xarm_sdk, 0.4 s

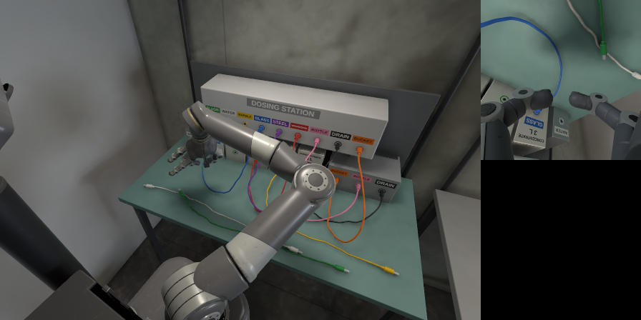R 499 313 993, 22 25 -94, -70 72 3, 20, tips 0 -23 158, 30 124 157, 0 21 160, -30 124 157. Base. Camera -73 -213 1648, 65 40 -65, 50 -86 -2
arm.set_servo_cartesian([498.8, 312.8, 993.2, 178.3, 19.4, -136.3])
arm.set_gripper_position(114)
arm.move_thumb(0.0, -22.8, 158.2)
arm.move_index(30.3, 124.4, 157.3)
arm.move_middle(0.0, 21.0, 159.7)
arm.move_ring(-30.3, 124.2, 157.3)
base.move(0.0, 0.0, 0.0)

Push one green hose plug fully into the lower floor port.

arm.set_servo_cartesian([436.8, 358.7, 930.6, 177.6, 19.3, -126.5])
arm.set_gripper_position(113)
arm.move_thumb(0.0, -23.1, 158.7)
arm.move_index(30.3, 124.7, 157.1)
arm.move_middle(0.0, 20.8, 159.6)
arm.move_ring(-30.3, 124.5, 157.0)
base.move(0.1, 0.0, 0.0)
